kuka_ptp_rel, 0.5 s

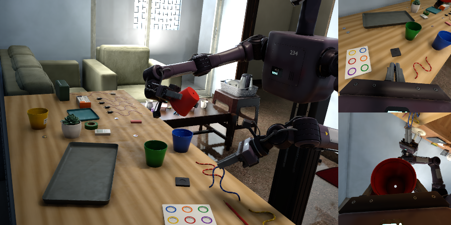R joints 68 21 -59 41 -69 65 -11, 616 -12 266, -11 99 11, -89 -4 -46, 78. L joints 21 36 -8 92 -67 -19 -138, 596 195 108, 52 -57 -64, -74 -67 0, 4. Torso joints 774. Base. Camera 1270 894 607, -51 -79 -33, -85 51 9

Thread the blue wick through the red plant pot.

R: PTP_REL {A1 -0.01, A2 -0.01, A3 -0.17, A4 -0.09, A5 0.06, A6 0.15, A7 -0.09}
R: GRIP(75.4)
L: PTP_REL {A1 16.75, A2 11.04, A3 -11.73, A4 11.34, A5 -4.67, A6 6.07, A7 24.55}
SET_torso({t1 1.0})
